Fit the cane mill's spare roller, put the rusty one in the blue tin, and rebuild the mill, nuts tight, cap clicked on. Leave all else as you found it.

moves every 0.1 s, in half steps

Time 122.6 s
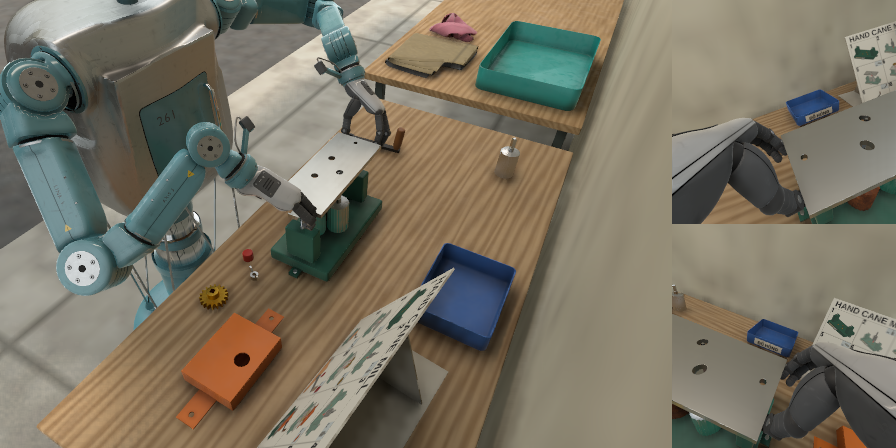C544 R480655417521591536583503445054t515513624i521581625m504581625e398653380 L515655480480591463409497542053t514487624i521418625m505419625e486615580

R498432499 L488432482t507501500
R486452472 L475450455
R469474444i503500501 L461474427i503501501
R459488422 L451488406t507501501
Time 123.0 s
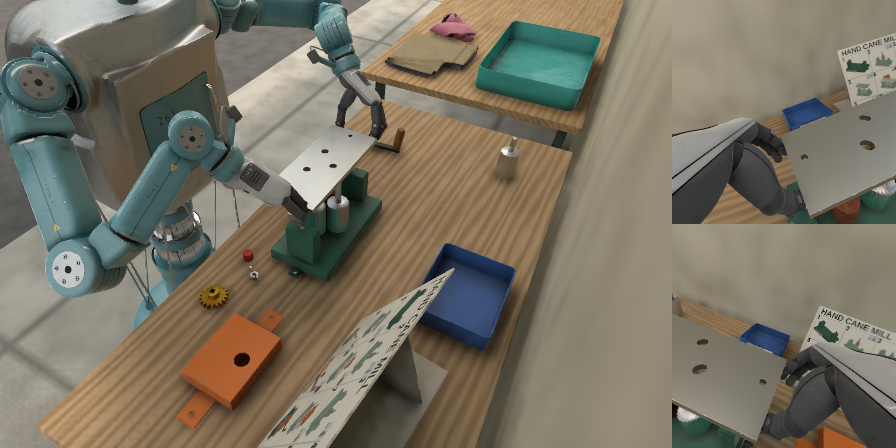C544 R475647408521591536583503445054t515513624i521582626m504581625e397649375 L510647470480591463409497542053t514487624i521419626m505419625e491617573

R456492414t506498500 L445492397
R456496412i502500500 L444494394t507501501
R456496412 L444494394
R455496412 L444496394
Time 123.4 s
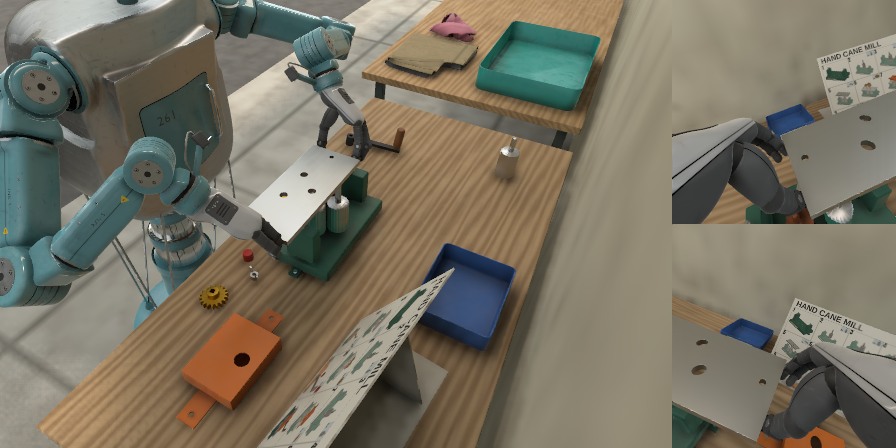C544 R466647390521591536583503445054t515512624i521581626m504581625e379645367 L501647452480591464409497542054t514488625i521419626m505419625e499625550

R455496412 L444496394t508500500i502500500e514514378
R455498412t506499501 L444494394e505506379
R455496412 L444494394e495504381
R454496414 L444494394i502500499e486502384
